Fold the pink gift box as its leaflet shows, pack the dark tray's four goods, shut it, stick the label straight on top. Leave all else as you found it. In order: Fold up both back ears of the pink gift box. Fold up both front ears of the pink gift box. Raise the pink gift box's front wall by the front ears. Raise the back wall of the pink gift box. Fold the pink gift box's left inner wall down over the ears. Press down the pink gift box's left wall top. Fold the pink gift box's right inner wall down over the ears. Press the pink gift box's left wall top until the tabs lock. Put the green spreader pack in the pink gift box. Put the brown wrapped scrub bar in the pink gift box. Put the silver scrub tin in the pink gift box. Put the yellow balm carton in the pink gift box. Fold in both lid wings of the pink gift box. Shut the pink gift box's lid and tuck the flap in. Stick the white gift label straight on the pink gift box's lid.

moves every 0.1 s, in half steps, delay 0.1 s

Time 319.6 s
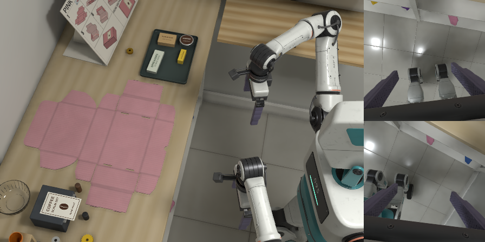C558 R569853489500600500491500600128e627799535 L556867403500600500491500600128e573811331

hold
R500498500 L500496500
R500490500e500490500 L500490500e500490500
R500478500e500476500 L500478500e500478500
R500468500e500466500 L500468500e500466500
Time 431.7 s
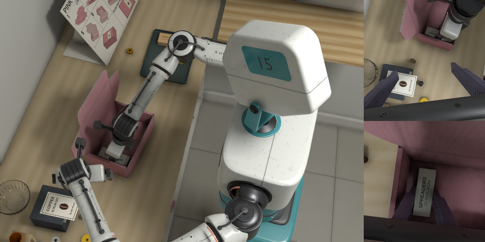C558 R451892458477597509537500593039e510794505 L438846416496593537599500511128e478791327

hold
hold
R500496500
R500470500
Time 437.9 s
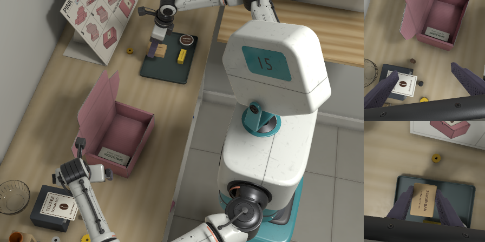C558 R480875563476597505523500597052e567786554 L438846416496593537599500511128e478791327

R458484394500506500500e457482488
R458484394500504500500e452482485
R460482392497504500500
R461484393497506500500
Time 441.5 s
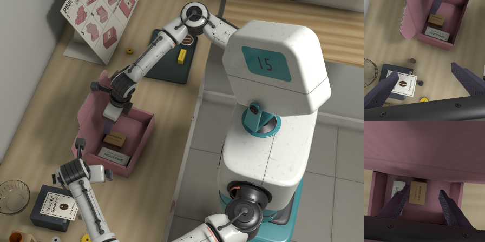C558 R452869486477597509539501592081e523779526 L438846416496593537599500511128e478791327

R561494603500510500500
R563498604501510498500e578492569
R564500606500510497500e582492561
R564502606500510497500e585500556
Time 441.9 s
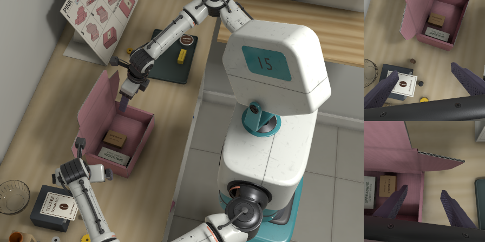C558 R466868510478597510545501589081e540777542 L438846416496593537599500511128e478791327

R564506606501508498500e590506550
R563510604501508498500
R564512603500510500500
R566514604500510500500
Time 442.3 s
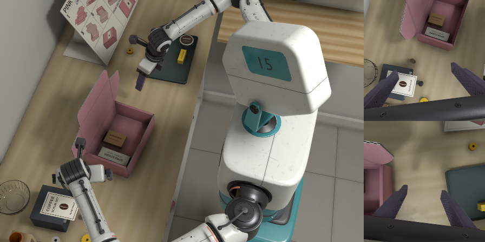C558 R478869530479597511550501586081e556779550 L438846416496593537599500511128e478791327

R564516603501510498500
R564516603501510498500
R564516603501510498500
R566516604501510498500
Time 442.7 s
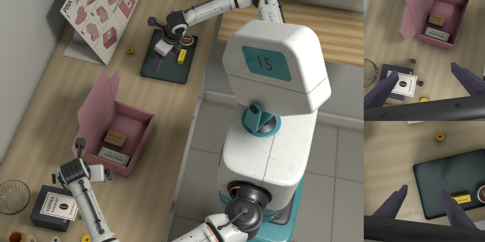C558 R493873553480597513557501582081e576784555 L438846416496593537599500511128e478791327

R566516604502508501500
R564516603502508501500
R565516601501510498500
R565518601501510498500
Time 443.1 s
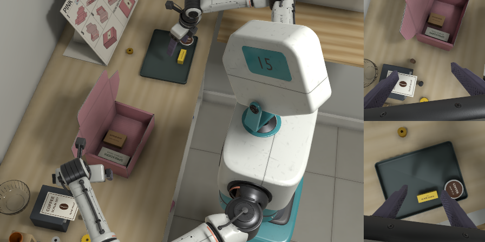C558 R507876576480597514562501578081e591789555 L438846416496593537599500511128e478791327

R559516597500510500500
R538508560
R513502519
R499500502503500500500
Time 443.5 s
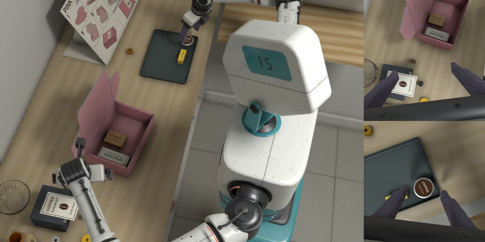C558 R518879593481597515566501575081e597791555 L438846416496593537599500511128e478791327

hold
R496502499500500500496
R490518503500500500500
R484532508
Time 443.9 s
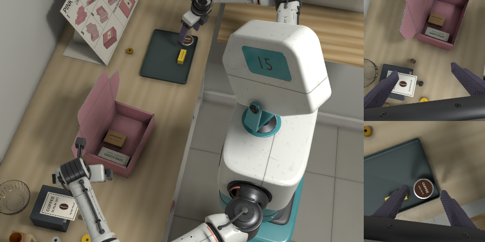C558 R517879593481597515566501575081e596791555 L438846416496593537599500511128e478791327

R488538506
R496534502500500500496
R500526500
R500518500500500500496
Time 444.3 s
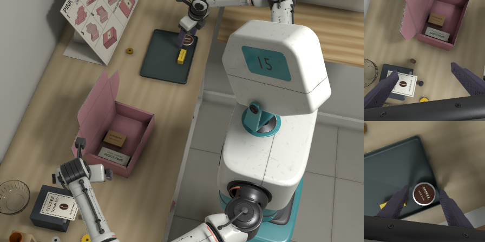C558 R515887594482597515566501575073e591791555 L438846416496593537599500511128e478791327

R500510500
R500504500500500500496
hold
R500500500500500500496
